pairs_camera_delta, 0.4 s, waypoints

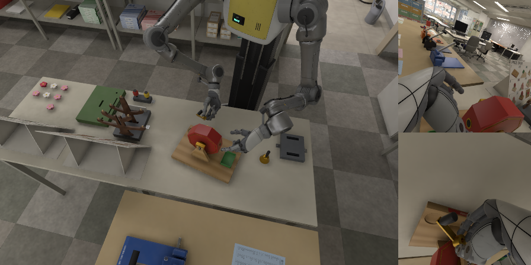R 34 -87 1154, -43 83 -37, 46 55 70, 14, tips 16 36 134, 26 67 136, 6 65 135, -11 47 60. L 129 35 971, -73 0 68, 44 -76 47, 57, tips 10 -1 134, 16 -101 136, 7 -47 80, -11 -44 71. Camera 1039, 0 -54 -84

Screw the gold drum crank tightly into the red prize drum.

R: position x=+44 y=+33 z=-32 rotation rx=-12.1 ry=-16.1 rz=-8.4 grip=-14 thumb thumb_x=+3 thumb_y=+25 thumb_z=-10 index index_x=-3 index_y=-16 index_z=-6 middle middle_x=+0 middle_y=-12 middle_z=-5 ring ring_x=+0 ring_y=-1 ring_z=+0 | L: position x=+0 y=+0 z=+0 rotation rx=+0.0 ry=+0.0 rz=+0.0 grip=+1 thumb thumb_x=+0 thumb_y=+0 thumb_z=+0 index index_x=+0 index_y=-1 index_z=+0 middle middle_x=+0 middle_y=+0 middle_z=-1 ring ring_x=+0 ring_y=+0 ring_z=+0
